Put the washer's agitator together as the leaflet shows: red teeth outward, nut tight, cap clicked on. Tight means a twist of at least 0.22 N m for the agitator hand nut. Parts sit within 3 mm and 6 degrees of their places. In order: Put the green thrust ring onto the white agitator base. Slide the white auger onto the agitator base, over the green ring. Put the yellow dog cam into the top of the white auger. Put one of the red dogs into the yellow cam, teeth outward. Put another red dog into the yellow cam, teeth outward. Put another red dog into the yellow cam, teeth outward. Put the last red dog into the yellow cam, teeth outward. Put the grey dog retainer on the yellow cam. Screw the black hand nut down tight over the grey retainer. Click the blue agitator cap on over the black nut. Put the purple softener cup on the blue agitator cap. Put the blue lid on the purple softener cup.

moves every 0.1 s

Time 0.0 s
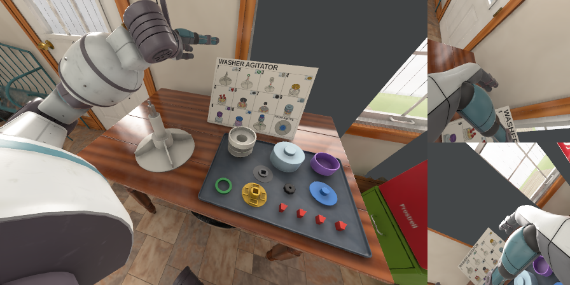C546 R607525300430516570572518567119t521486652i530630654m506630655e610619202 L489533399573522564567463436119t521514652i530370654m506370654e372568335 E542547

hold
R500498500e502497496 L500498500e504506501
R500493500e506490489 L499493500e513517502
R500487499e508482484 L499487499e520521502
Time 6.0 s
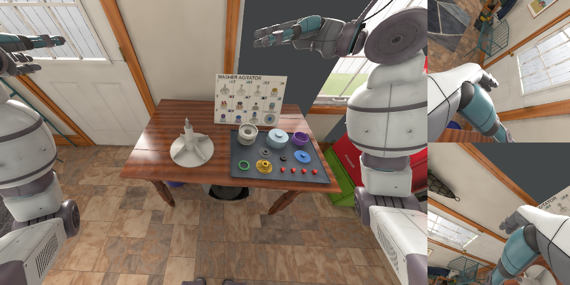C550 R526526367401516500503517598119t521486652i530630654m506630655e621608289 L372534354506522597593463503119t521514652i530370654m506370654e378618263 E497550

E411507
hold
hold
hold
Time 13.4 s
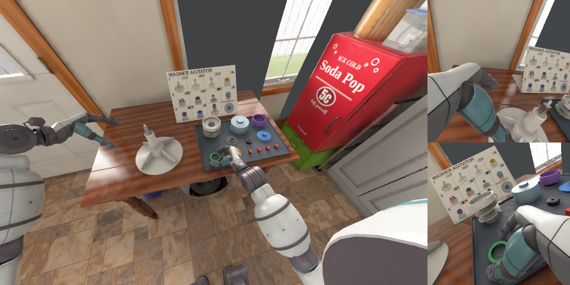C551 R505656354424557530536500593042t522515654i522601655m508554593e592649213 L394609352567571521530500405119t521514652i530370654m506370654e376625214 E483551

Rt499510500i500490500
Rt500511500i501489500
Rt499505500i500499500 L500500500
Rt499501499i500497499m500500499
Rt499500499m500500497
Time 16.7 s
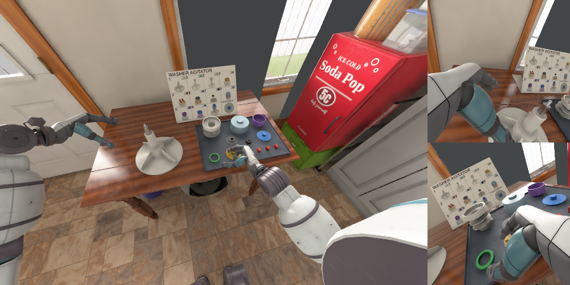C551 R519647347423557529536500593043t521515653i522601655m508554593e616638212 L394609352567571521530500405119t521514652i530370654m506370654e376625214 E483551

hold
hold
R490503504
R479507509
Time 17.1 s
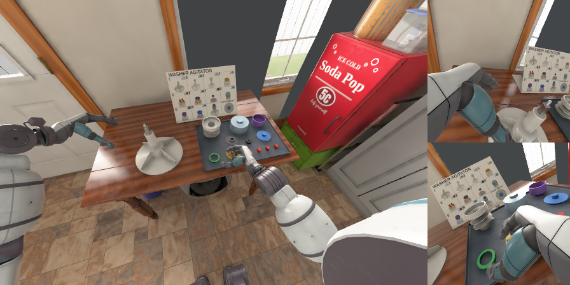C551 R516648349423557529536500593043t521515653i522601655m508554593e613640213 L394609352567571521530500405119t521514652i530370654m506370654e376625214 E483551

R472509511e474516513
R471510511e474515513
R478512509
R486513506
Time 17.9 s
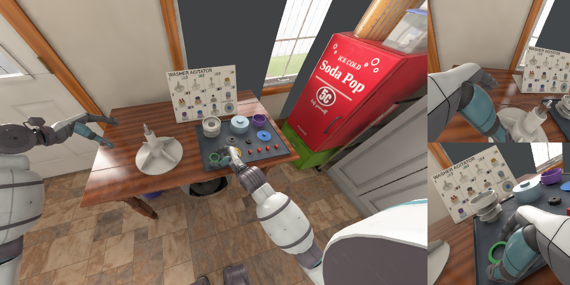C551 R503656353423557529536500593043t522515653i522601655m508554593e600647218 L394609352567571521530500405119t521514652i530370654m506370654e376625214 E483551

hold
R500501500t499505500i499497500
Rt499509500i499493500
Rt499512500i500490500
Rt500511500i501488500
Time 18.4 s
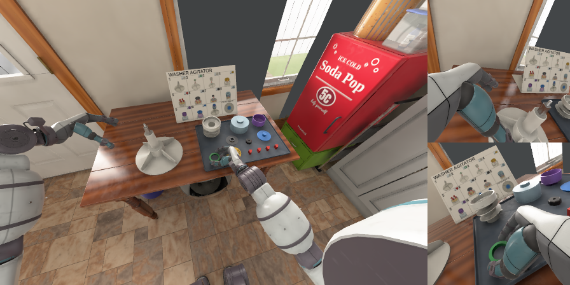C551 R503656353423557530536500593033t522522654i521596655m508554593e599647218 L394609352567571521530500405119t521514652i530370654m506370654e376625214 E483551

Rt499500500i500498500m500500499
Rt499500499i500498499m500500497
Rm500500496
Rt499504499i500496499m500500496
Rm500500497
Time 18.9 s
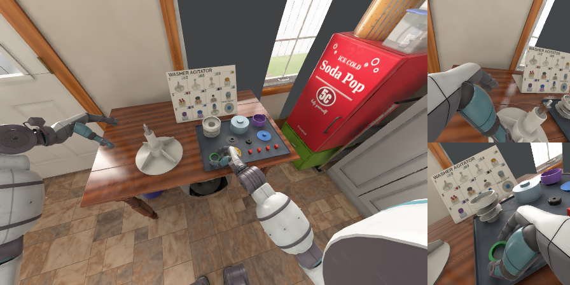C551 R503656353423557530536500593033t522521653i522595654m508554589e599647218 L394609352567571521530500405119t521514652i530370654m506370654e376625214 E483551

hold
hold
R499492500
R495481500
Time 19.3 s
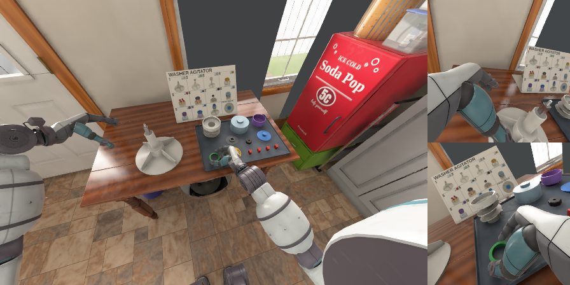C551 R503654353424557529536500593032t521522653i521594654m508554588e599647218 L394609352567571521530500405119t521514652i530370654m506370654e376625214 E483551

R486469502e491504515
R475463503500499500500e483508522
R467461503500498500500e474511527
R463462503e467512529
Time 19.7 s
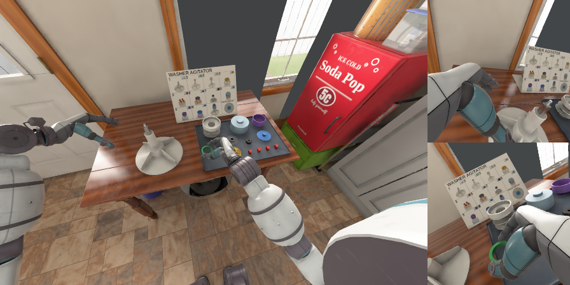C551 R492638354423557528535500594032t521522653i521594654m508554588e592650226 L394609352567571521530500405119t521514652i530370654m506370654e376625214 E483551

R461462504500498500500
R460463504e471506540
R459464503500498500500e477502546
R459465503e480498552
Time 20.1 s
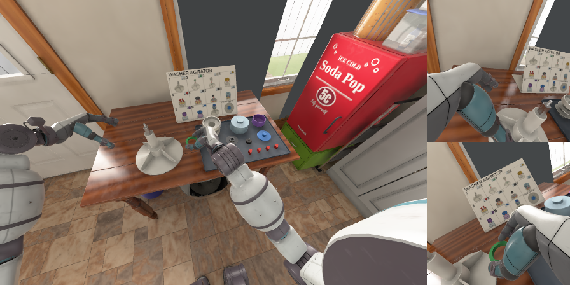C551 R474622356422557527533500595032t521522653i521594654m508554588e579653242 L394609352567571521530500405119t521514652i530370654m506370654e376625214 E483551

R458466504500498500500t501504500m500500499e478496553
R457466504e477492556
R457466504500498500500e477489557
R457467504e478484560
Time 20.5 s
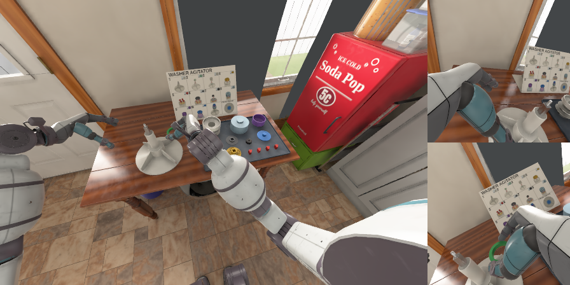C551 R456608357422557525531500595032t521522653i521595654m508554587e568650266 L394609352567571521530500405119t521514652i530370654m506370654e376625214 E483551

R456469504500498500500e478480561
R456470504500498500500e482473565 L500500500
R457474504e481471559
R460480504500498500500e482470551
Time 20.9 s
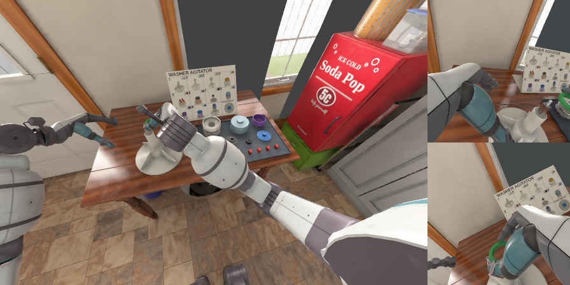C551 R437596358422557524529500596032t521522653i521595654m508554587e559640292 L394609352567571521530500405119t521514652i530370654m506370654e376625214 E483551

R470493503e488481530
R483504502e493494510
R493506500e497501499
Re500501498
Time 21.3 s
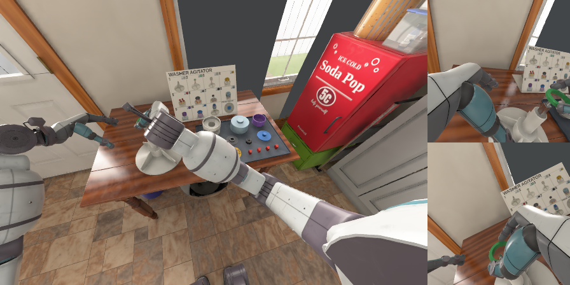C551 R430596359421557523528500596032t522522653i521595654m508554587e555635299 L394609352567571521530500405119t521514652i530370654m506370654e376625214 E483551

hold
hold
R500501500
hold
R498501501
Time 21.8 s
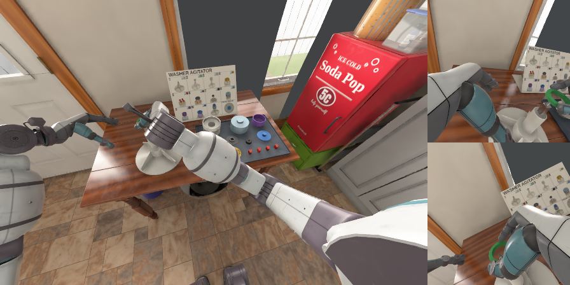C551 R430596359421557523528500596032t522522653i521595654m508554587e555636299 L394609352567571521530500405119t521514652i530370654m506370654e376625214 E483551

R495504502499500501500
R494511502
R497522501e507506491
R499529500e512508488
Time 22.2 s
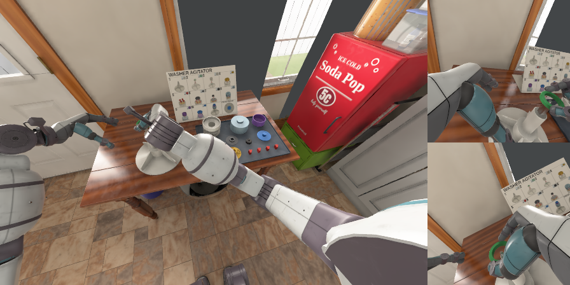C551 R428601360421557523528501596032t522522653i521595654m508554587e556637297 L394609352567571521530500405119t521514652i530370654m506370654e376625214 E483551

R501533500e513509486
R501530500e511508486
R500523499e509506489
R500522500e508505490
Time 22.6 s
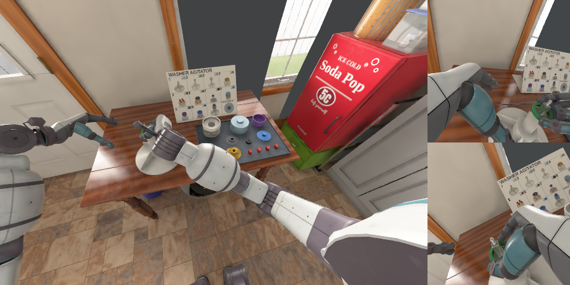C551 R428613360421557523528501596032t522522653i521595654m508554587e560640292 L394609352567571521530500405119t521514652i530370654m506370654e376625214 E483551

R500529500e509506488
R500535500e510507486
R501537500e510507485
R501533499e508506487
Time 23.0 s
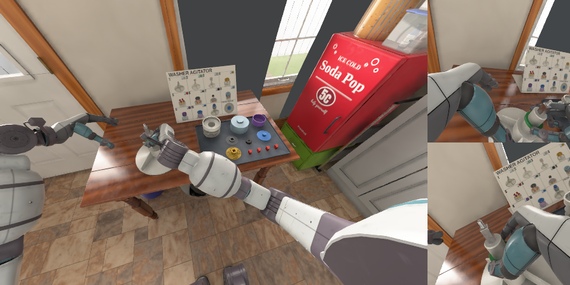C551 R428627360421557523528501596032t522522653i521595654m508554587e564643286 L394609352567571521530500405119t521514652i530370654m506370654e376625214 E483551

R500525499e506505491
R500517499e503503493
R500513500e502502495
R500508500e502501497
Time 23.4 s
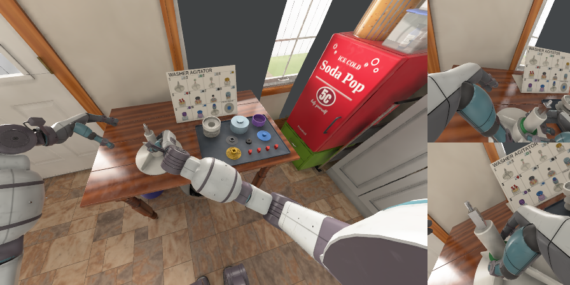C551 R428635360421557523528501596032t522523653i521595654m508554587e566644283 L394609352567571521530500405119t521514652i530370654m506370654e376625214 E483551

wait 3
Rt500502500i500498500
Rt499500500i500501500
Rt500499500
Ri500501500
Rt500499500i500501500
R500500500t500498500i500501500
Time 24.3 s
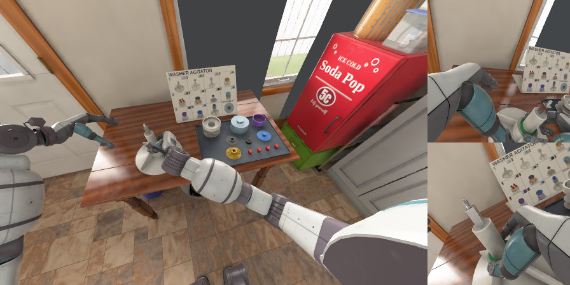C551 R428637360421557523528501596034t522521653i522597654m508554587e566644283 L394609352567571521530500405119t521514652i530370654m506370654e376625214 E483551

Rt500494500i500505500
Rt500491500i500508500m500500503
Rt499490500i500510500m500500504
Ri500506500m500500505
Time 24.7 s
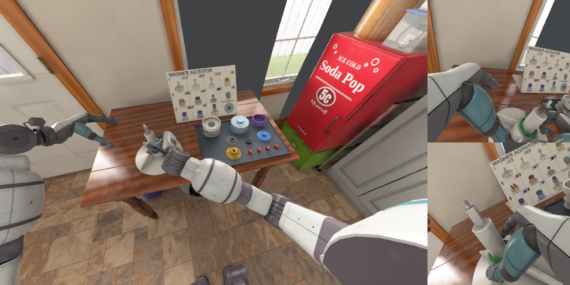C551 R428637360421557523528501596046t522513653i521605654m508554589e566644283 L394609352567571521530500405119t521514652i530370654m506370654e376625214 E483551

hold
Rm500500502
hold
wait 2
R512497496t500497500i500503500
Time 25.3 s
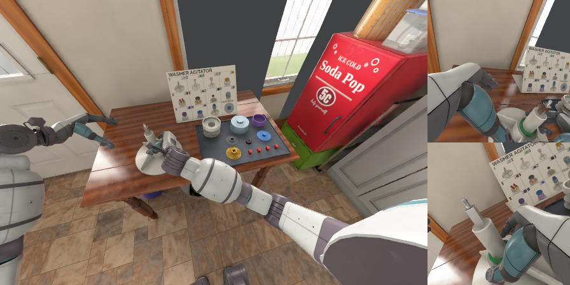C551 R428637360421557523528501596051t521509653i521607654m508554593e566644283 L394609352567571521530500405119t521514652i530370654m506370654e376625214 E483551

R526494494t500493500i500507500
R538491501500501499500t500490500i500509500e534495502
R544489511499501497500t500489500i500510500e537489511
R546488521498501495500t500489499i500509500e536484516
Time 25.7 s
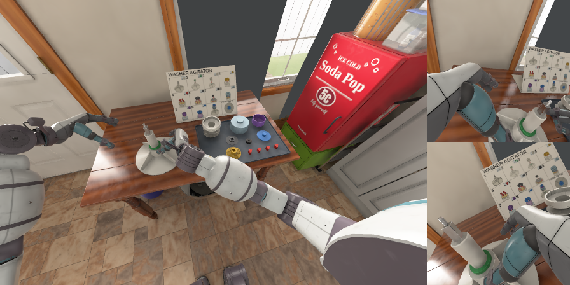C551 R445633362423559523529500596069t521497653i521619655m508554593e579642283 L394609352567571521530500405119t521514652i530370654m506370654e376625214 E483551

R546488527498501493500t500490499i500510499e534481519
R546489528498501493500t500491498i500509498e534479519
R547490527497501493500t500494499e534479517
R548490527498502493500e534478516
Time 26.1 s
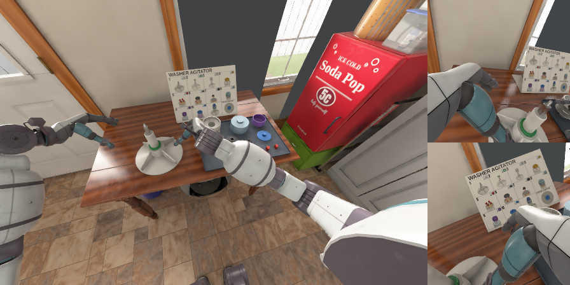C551 R465628373429567523531501595085t521487652i521629653m508554593e594634291 L394609352567571521530500405119t521514652i530370654m506370654e376625214 E483551

R548490526498502493500e534476514
R548491525497502493500e534476512
R548491525498502493500e533475510
R549494524498501493500e533475508
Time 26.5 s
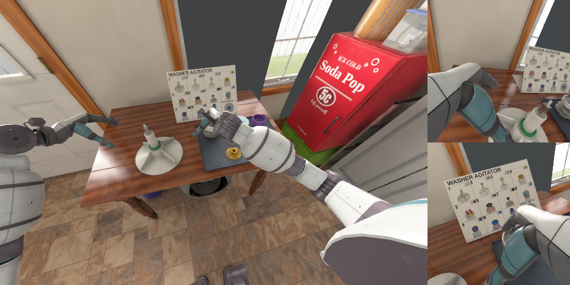C551 R486625384437574523534500594085t521486652i521629653m508554593e608624296 L394609352567571521530500405119t521514652i530370654m506370654e376625214 E483551

R549494523498501493500e533474505
R549496521497502494500e532475503
R546498518498502494500e529477500
R535505510498501495500e522485497
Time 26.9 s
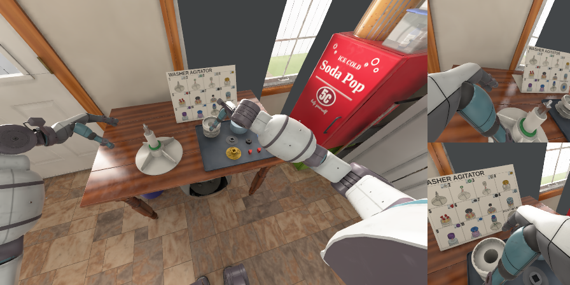C551 R505624392444580521536500593085t521486652i521629653m508554593e622613297 L394609352567571521530500405119t521514652i530370654m506370654e376625214 E483551

R521509503499501496500e513492495
R509509500
hold
R500501500
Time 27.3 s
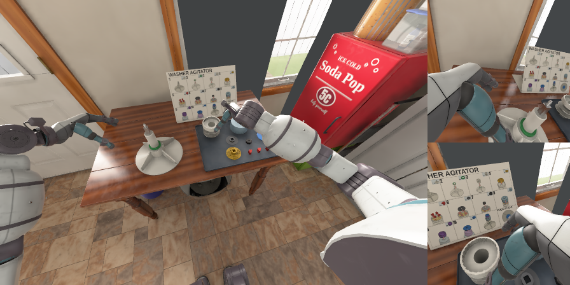C551 R511627393447582521536500593085t521486652i521629653m508554593e626611295 L394609352567571521530500405119t521514652i530370654m506370654e376625214 E483551

hold
hold
R489502503
R478505506
R475509507
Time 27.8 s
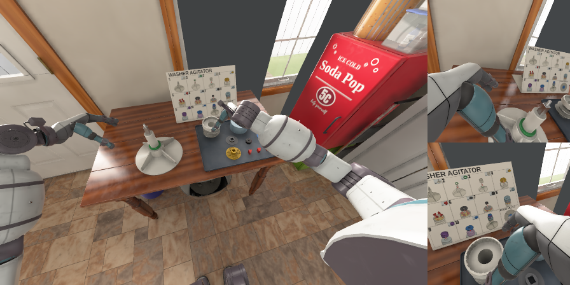C551 R506628394446582521536500593085t521486652i521629653m508554593e621614297 L394609352567571521530500405119t521514652i530370654m506370654e376625214 E483551

R480512507
R487511505
R492511503
R493510502e495503501
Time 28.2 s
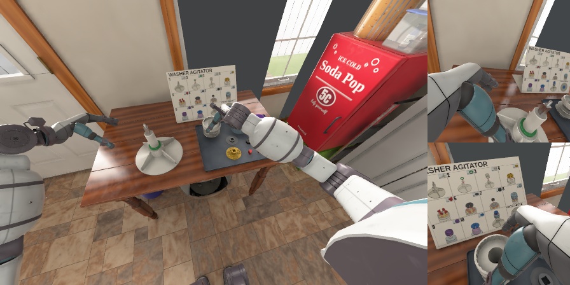C551 R500632396447582521536500593085t521486652i521629653m508554593e614617299 L394609352567571521530500405119t521514652i530370654m506370654e376625214 E483551

R493510502
R496506502
hold
hold
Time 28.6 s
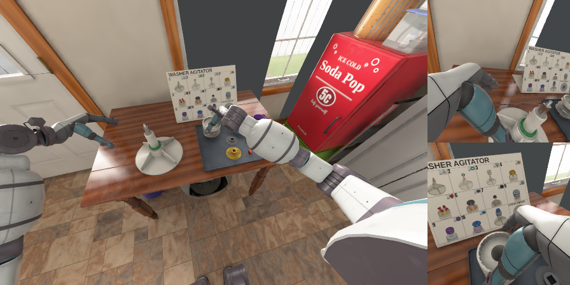C551 R498635397447582521536500593085t521486652i521629653m508554593e613618299 L394609352567571521530500405119t521514652i530370654m506370654e376625214 E483551

hold
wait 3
Rt500506501i500491502
Rt500509501i500488502
Rt500508501
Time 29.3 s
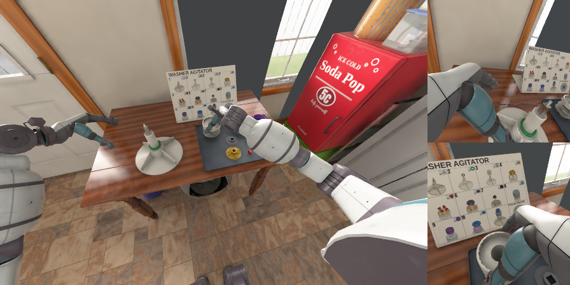C551 R498635397447582521536500593076t521492653i521621654m508554593e613618299 L394609352567571521530500405119t521514652i530370654m506370654e376625214 E483551

Rt500506500i500494500
Rt500505500i500495500
Rt500505500i500495500
Rt500503501i500497501
Rt500511501i500489501m500500498
Rt501520501i501481501m500499496
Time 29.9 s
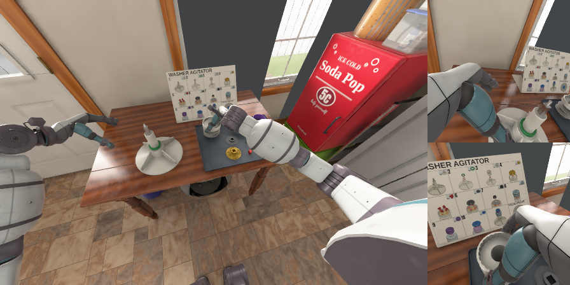C551 R498635397447582521536500593065t521499653i521614655m508554592e613618299 L394609352567571521530500405119t521514652i530370654m506370654e376625214 E483551

Rt501524501i502477500
Rm500500496
Rt501524501i502477500m500500496
Rm500500496
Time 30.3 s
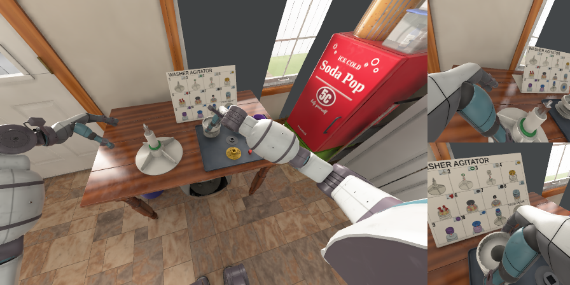C551 R498635397447582521536500593064t521499653i522613655m508554587e613618299 L394609352567571521530500405119t521514652i530370654m506370654e376625214 E483551

Rm500500496
hold
R500497499m500500496
R499489499
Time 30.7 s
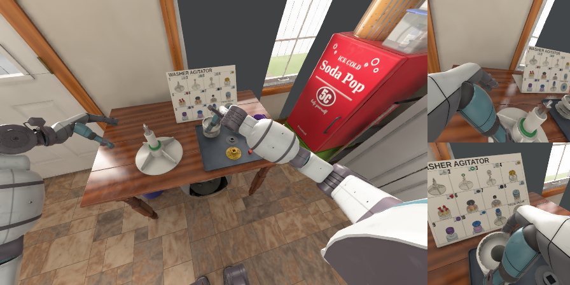C551 R498635396447582521536500593064t521499653i521613655m509554582e613618299 L394609352567571521530500405119t521514652i530370654m506370654e376625214 E483551

R495479498m500501497
R486468493500499500500
R477463489e483496518
R470461485500499500500m500501499e477496521
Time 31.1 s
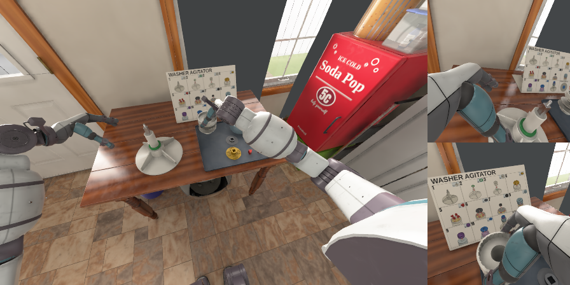C551 R491621393446582521536500593065t521499653i521613655m509555579e609617304 L394609352567571521530500405119t521514652i530370654m506370654e376625214 E483551

R467462484500498500500e472497522
R466462483e468498522
R465463482e464497522
R464464482500498500500e462495522
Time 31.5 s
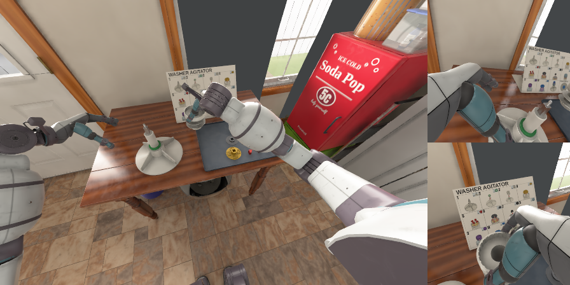C551 R476605385446582520534500594065t521499653i521613655m508556579e595616313 L394609352567571521530500405119t521514652i530370654m506370654e376625214 E483551

R463465482e460494522
R463466482e458493521
R462466481500498500500e456491520
R462467481e455489519
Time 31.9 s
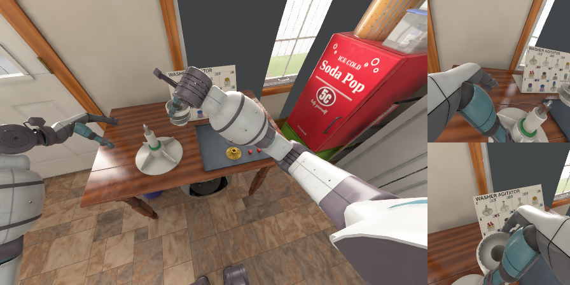C551 R462592378445582519532500595065t521499653i521613655m508556579e578613321 L394609352567571521530500405119t521514652i530370654m506370654e376625214 E483551

R462468481e454488518
R461469481500498500500e453486517
R460470480e452485514
R459472479e451484512
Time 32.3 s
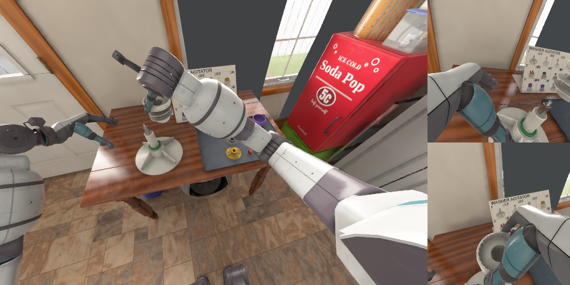C551 R443578368445582517530500595065t521499653i521613655m508556579e558608328 L394609352567571521530500405119t521514652i530370654m506370654e376625214 E483551

R459478479500499500500e457482510
R461494480500498500500e472481511
R468510483500498500500e491480513
R484528491e508492506
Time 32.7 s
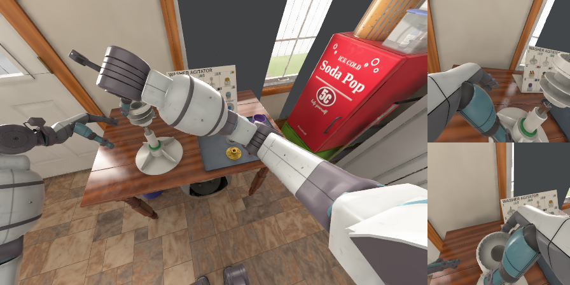C551 R428577361445582517528499596065t521499653i521613655m508556579e545599333 L394609352567571521530500405119t521514652i530370654m506370654e377625214 E483551

R497535498e515507497
R502534500e515514492
R502523500e510511493
R500510500e505505496
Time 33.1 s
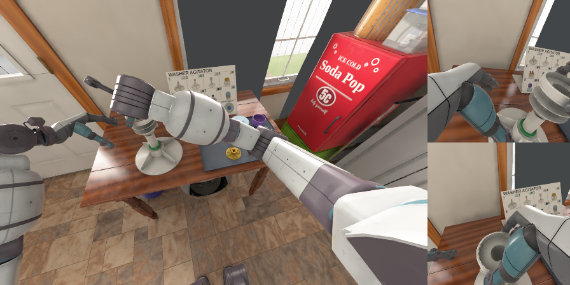C551 R428590360445582516528500596065t521499653i521613655m508556579e550603331 L394609352567571521530500405119t521514652i530370654m506370654e376625214 E483551

hold
hold
R501499500
hold
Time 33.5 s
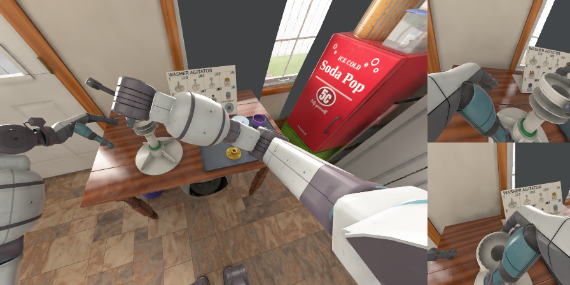C551 R428590361445582516528500596065t521499653i521613655m508556579e550604331 L394609352567571521530500405119t521514652i530370654m506370654e376625214 E483551

hold
R499502499
R498506498499500500500
R499509498
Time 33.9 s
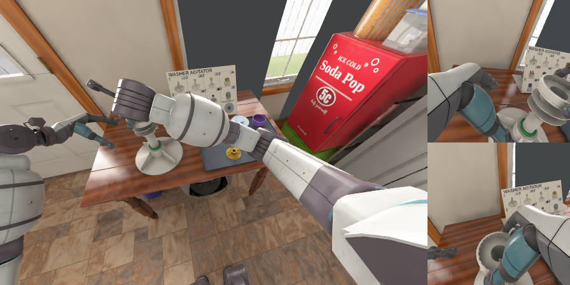C551 R427592360445582516528500596065t521499653i521613655m508556579e550604331 L394609352567571521530500405119t521514652i530370654m506370654e376625214 E483551

R500510498
R500516499
R500523500e508509494
R501530500e511511493
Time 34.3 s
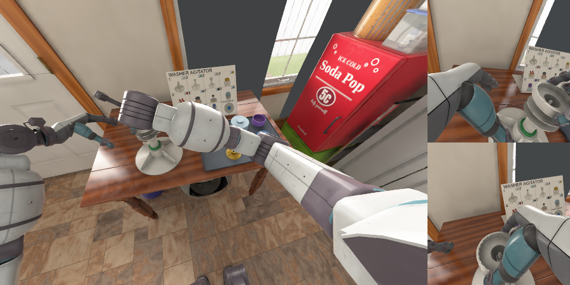C551 R427598360445582516528500596065t521499653i521613655m508556579e552607328 L394609352567571521530500405119t521514652i530370654m506370654e376625214 E483551

R501532499e511512491
R500529499e509512491
R500521499e506508493
R501515499
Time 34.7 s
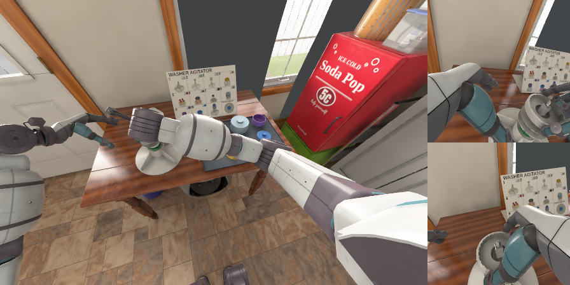C551 R427611360445582516528500596065t521499653i522614655m508556579e556612325 L394609352567571521530500405119t521514652i530370654m506370654e376625214 E483551

R501510500
R500507500
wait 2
Rt502521501i501479501
Rt501509501i500491501
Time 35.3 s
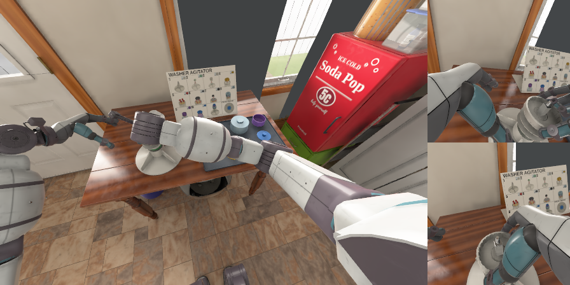C551 R427614360445582516528500596065t521499653i522614655m508556579e557613324 L394609352567571521530500405119t521514652i530370654m506370654e376625214 E483551

Rt500499500i500501500
hold
Rt500499500
Ri500501500
Rt500499500
Rt500495500i500506500m500499502
Rt500491499i500510499m500499507
Rt500491499i500511499m500498509
